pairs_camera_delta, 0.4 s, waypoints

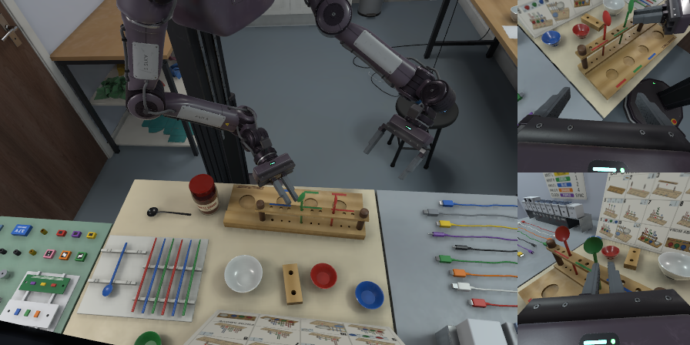R 88 71 849, 48 81 -34, -87 41 -26, 13. L 348 -28 859, -51 80 32, -58 -60 55, 110. Base. Camera 831, -9 -63 -77

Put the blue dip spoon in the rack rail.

R: position x=-85 y=+7 z=-41 rotation rx=+7.4 ry=-2.9 rz=+23.7 grip=+31 | L: position x=+0 y=+0 z=+0
